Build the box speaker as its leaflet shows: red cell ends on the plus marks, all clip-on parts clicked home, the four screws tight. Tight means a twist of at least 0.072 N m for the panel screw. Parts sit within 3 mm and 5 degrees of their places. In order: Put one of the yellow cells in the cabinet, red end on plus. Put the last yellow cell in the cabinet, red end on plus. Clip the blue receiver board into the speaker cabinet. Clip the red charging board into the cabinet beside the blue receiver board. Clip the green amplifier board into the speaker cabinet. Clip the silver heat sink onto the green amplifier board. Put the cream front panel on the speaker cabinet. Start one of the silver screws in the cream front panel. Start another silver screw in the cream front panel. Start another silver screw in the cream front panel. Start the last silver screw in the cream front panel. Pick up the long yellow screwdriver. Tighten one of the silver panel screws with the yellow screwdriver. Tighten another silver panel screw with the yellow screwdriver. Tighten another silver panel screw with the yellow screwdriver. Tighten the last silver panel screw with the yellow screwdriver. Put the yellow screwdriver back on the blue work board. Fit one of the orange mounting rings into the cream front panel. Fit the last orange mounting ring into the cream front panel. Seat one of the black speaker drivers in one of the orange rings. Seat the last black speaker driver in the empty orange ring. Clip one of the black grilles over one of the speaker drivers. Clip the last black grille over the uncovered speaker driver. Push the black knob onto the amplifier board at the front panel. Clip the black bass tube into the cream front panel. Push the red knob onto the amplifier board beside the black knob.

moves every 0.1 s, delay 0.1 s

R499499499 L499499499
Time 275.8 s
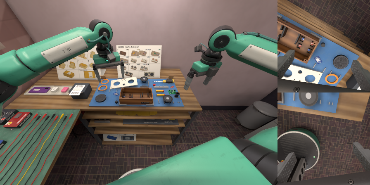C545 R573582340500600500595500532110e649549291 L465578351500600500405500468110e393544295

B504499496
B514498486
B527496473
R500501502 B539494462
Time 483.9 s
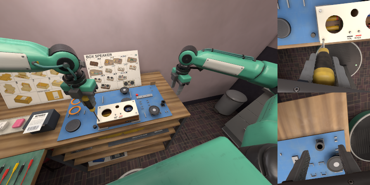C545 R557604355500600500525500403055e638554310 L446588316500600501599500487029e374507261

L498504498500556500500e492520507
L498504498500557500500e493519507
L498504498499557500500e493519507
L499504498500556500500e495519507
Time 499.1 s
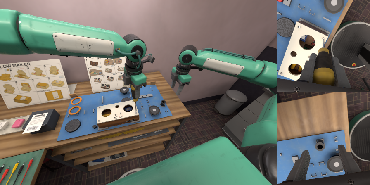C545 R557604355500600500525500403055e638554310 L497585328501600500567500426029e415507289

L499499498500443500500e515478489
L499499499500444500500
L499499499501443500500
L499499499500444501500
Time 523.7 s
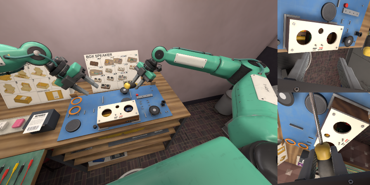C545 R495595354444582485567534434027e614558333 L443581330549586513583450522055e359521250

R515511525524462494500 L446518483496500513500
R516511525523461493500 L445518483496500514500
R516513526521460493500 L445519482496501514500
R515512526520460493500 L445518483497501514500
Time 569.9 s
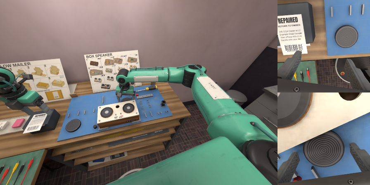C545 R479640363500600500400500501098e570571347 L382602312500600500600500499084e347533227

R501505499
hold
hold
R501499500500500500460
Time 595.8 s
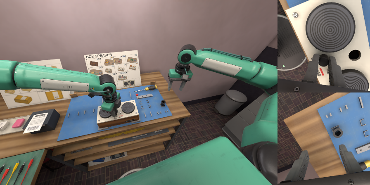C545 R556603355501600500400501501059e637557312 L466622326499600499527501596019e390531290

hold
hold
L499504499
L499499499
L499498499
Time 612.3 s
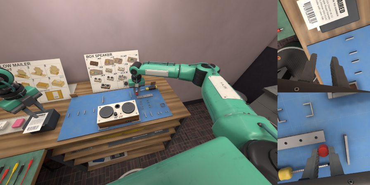C545 R497635380501600500402501478019e583569345 L382602311500600500527500596027e347534226

R485468462499521500500
R482471454499524500500
R480473451500526500500
R479480448500528500500
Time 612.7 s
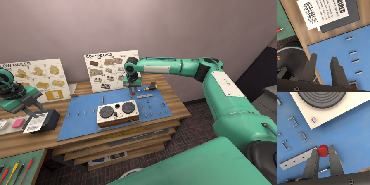C545 R489620361500600500401500515019e581561346 L382602311500600500527500596027e347534226

R478488446499530500500e480494505
R478492445499531499500
R478494447499529499500
R481497453499526500500
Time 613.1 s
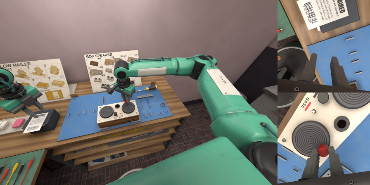C545 R481616341501600500414501551019e575559348 L382602311500600500527500596027e347534226

R485501462500521500500
R492506477500513500500
R497509490
R500507497499501501500
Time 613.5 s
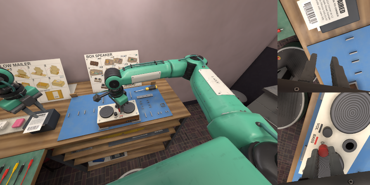C545 R475618328501600500430501571019e565561349 L382602311500600500527500596027e347534226

hold
hold
hold
R502500500
R503503500501500500500
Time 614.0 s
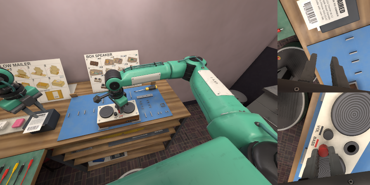C545 R475619327501600499430501572019e566561349 L382602311500600500527500596027e347534226

R503505500
R502505499
R501505499
R501505499
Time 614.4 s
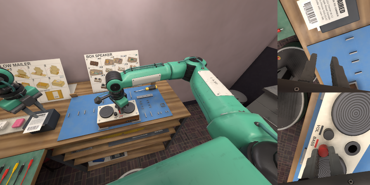C545 R476621327501600500430501572019e566562349 L382602311500600500527500596027e347534226

R501506500
R501505500
R502505500
R502506500
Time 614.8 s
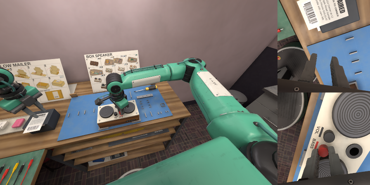C545 R476623328501600500430501572019e566564349 L382602311500600500527500596027e347534226

R502508500
R501510500
hold
hold
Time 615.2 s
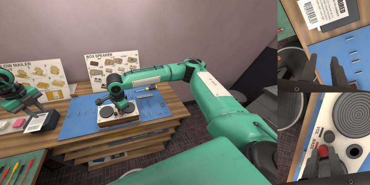C545 R475624328500600500430500571019e566564349 L382602312500600500527500596027e347534227

hold
R502503500
R502498500e499496500
R502497500e499496500
Re499497500
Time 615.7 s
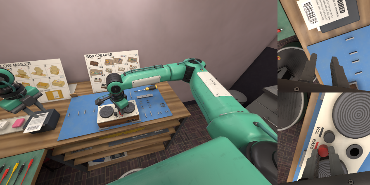C545 R476623328501600499430501571019e566564349 L382602312500600500527500596027e347534226

hold
hold
R502498500
R502499500500500500510
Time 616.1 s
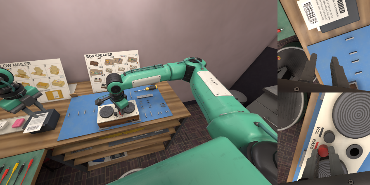C545 R476623327501600500430501571019e566563348 L382601311500600500527500596027e347534226

R502499500500500500508
hold
hold
R500498499
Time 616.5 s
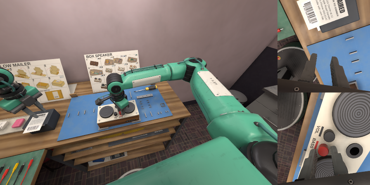C545 R476623328500600500430501571027e566563348 L382602311500600500527500596027e347534226

R501494499
R503488500
R510480501
R520476503500500500540
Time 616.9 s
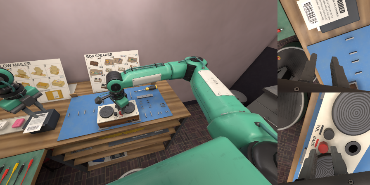C545 R476620328501600500430501571027e566562348 L382602311500600500527500596027e347534226

R535479507501500500540
R548486510500500500540
R556488512e558495487
R558488513500500500500e560493482 Le501500504
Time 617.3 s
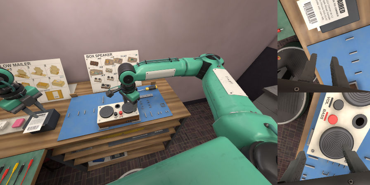C545 R495613332500600500430500572070e587558345 L382603311500600500527500596027e347534226

R559488513e561493477
R558489512
R557486512
R556488512
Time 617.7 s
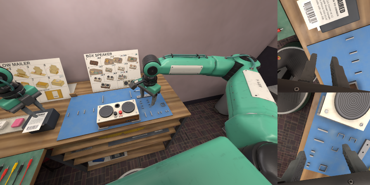C545 R517606337500600500430500572070e607555337 L382600311500600500527500596027e347534226

R550490511
R541491509e535497473
R529493506
R518496503
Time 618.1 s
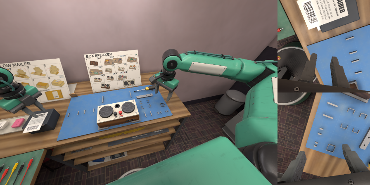C545 R537603343500600500430500572070e628555322 L382601312500600500527500596027e346534226

R508498501
hold
R500499499
hold
hold
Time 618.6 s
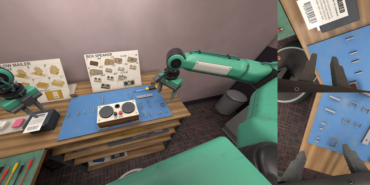C545 R539602343501600500430500572070e629555321 L382601311500600500527500596027e346534226

hold
hold
R499500499
hold
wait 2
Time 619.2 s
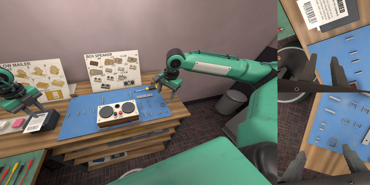C545 R539603343501600500430500572070e629555321 L382601311500600500527500596027e346534226

hold
hold
hold
hold
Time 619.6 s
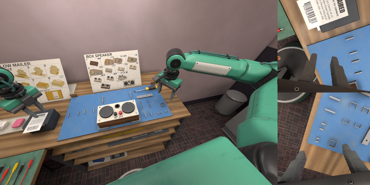C545 R539603343501600500430500572070e629555321 L382601311500600500527500596027e346534226

hold
hold
hold
hold
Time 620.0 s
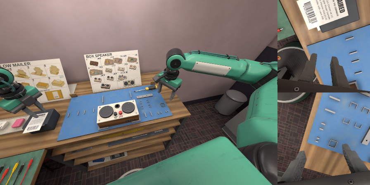C545 R539603343501600500430500572070e629555321 L382601311500600500527500596027e346534226

done
